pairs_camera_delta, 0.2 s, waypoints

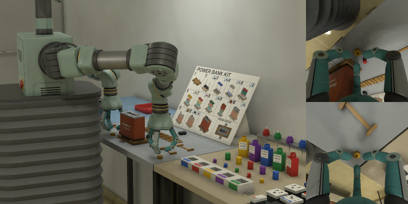R 27 182 1859, 0 98 21, 68 15 -72, 32, tips 0 -24 133, 21 12 133, -21 12 133. L -172 118 2175, 5 99 15, -38 -12 92, 31, tips 0 24 132, 20 -12 132, -20 -12 132. Base. Camera 577, -1 -98 -20

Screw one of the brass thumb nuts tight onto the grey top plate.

R: position x=+0 y=+0 z=+0 grip=+1 thumb thumb_x=+0 thumb_y=+0 thumb_z=+0 index index_x=+0 index_y=+0 index_z=+0 middle middle_x=+0 middle_y=+0 middle_z=+0 | L: position x=+1 y=+10 z=+2 grip=-1 thumb thumb_x=+0 thumb_y=+1 thumb_z=+0 index index_x=-1 index_y=+0 index_z=-1 middle middle_x=+0 middle_y=+0 middle_z=+0 | base forward=+0 left=+0 turn_left=+0.0
